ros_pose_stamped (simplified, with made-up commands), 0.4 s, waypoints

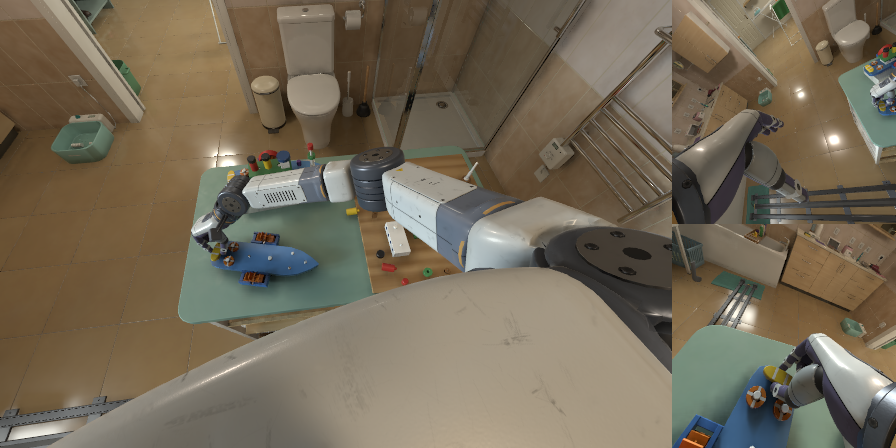R 513 166 51, -21 13 -97, 48 88 1, 10, tips 17 29 124, 16 62 126, 7 45 63, -10 43 56, -22 42 51. L 338 506 532, 0 0 -100, -100 0 0, 96, tips 15 12 123, 21 -106 124, 4 -106 125, -13 -107 122, -28 -104 102. Base. Head -23 60. Camera 111 -26 707, 46 -19 -87, -39 -92 0
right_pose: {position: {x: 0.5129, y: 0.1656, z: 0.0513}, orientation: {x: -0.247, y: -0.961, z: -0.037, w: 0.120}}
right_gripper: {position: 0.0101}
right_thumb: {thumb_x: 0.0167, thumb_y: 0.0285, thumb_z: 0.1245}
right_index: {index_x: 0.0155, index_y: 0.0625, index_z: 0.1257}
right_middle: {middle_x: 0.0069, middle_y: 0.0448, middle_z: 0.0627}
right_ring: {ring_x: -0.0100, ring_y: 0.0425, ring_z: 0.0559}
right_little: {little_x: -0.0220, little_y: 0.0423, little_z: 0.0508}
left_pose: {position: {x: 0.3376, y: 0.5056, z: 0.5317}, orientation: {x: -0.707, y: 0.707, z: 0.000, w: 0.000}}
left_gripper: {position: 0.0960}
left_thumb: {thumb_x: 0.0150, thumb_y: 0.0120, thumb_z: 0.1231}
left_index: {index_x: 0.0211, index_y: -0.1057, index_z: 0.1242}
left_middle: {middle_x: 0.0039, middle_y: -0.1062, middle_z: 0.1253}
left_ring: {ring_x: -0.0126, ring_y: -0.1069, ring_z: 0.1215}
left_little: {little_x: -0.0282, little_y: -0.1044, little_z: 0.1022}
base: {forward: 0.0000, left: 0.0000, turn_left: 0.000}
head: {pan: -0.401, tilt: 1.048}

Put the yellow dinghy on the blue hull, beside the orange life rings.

right_pose: {position: {x: 0.5131, y: 0.1657, z: 0.0513}, orientation: {x: -0.247, y: -0.961, z: -0.038, w: 0.120}}
right_gripper: {position: 0.0219}
right_thumb: {thumb_x: 0.0155, thumb_y: 0.0188, thumb_z: 0.1236}
right_index: {index_x: 0.0160, index_y: 0.0732, index_z: 0.1250}
right_middle: {middle_x: 0.0069, middle_y: 0.0438, middle_z: 0.0677}
right_ring: {ring_x: -0.0100, ring_y: 0.0426, ring_z: 0.0589}
right_little: {little_x: -0.0210, little_y: 0.0403, little_z: 0.0528}
left_pose: {position: {x: 0.3377, y: 0.5058, z: 0.5316}, orientation: {x: -0.707, y: 0.707, z: 0.000, w: 0.000}}
base: {forward: 0.0000, left: 0.0001, turn_left: 0.000}
head: {pan: -0.399, tilt: 1.048}
